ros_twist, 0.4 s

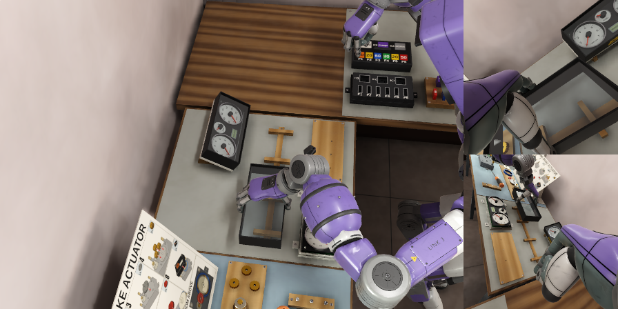R 402 -241 1022, 0 1 -100, 68 74 0, 0, tips 21 45 81, 17 48 125, 6 43 74, -10 40 66. L 595 173 847, 1 0 -100, -100 -3 -1, 96, tips 15 14 121, 21 -107 122, 4 -103 125, -12 -103 122. Camera 472 863 1996, 17 -58 -80, -98 -20 -6

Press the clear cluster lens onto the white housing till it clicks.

right_twist: {linear: {x: 0.000, y: 0.000, z: 0.000}, angular: {x: 0.00, y: 0.00, z: 0.00}}
right_gripper: {position: 0.000}
right_thumb: {thumb_x: 0.000, thumb_y: 0.000, thumb_z: 0.000}
right_index: {index_x: 0.000, index_y: 0.000, index_z: 0.000}
right_middle: {middle_x: 0.000, middle_y: 0.000, middle_z: 0.000}
right_ring: {ring_x: 0.000, ring_y: 0.000, ring_z: 0.000}
left_twist: {linear: {x: -0.230, y: -0.033, z: -0.002}, angular: {x: -0.01, y: 0.00, z: 0.03}}
left_gripper: {position: 0.089}
left_thumb: {thumb_x: 0.000, thumb_y: 0.000, thumb_z: 0.000}
left_index: {index_x: 0.000, index_y: 0.000, index_z: 0.000}
left_middle: {middle_x: 0.000, middle_y: 0.000, middle_z: 0.000}
left_ring: {ring_x: 0.000, ring_y: 0.000, ring_z: 0.000}
